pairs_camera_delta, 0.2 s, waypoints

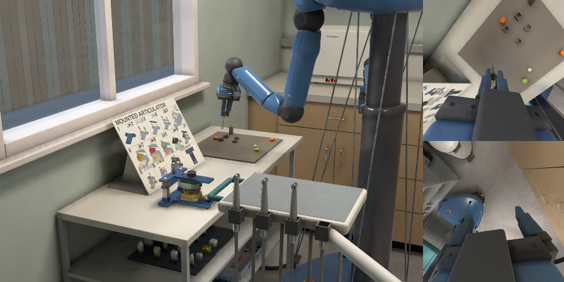R 777 -154 2730, 1 96 29, 82 -17 55, 94. L 58 -125 2412, -16 84 51, 98 7 19, 14. Base. Camera 1563, -1 -96 -29

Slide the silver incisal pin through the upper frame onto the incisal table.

R: position x=+0 y=+0 z=+0 | L: position x=-8 y=+16 z=-52 rotation rx=+0.4 ry=-10.7 rz=-2.7 grip=-5 | base forward=+0 left=+0 turn_left=+0.0
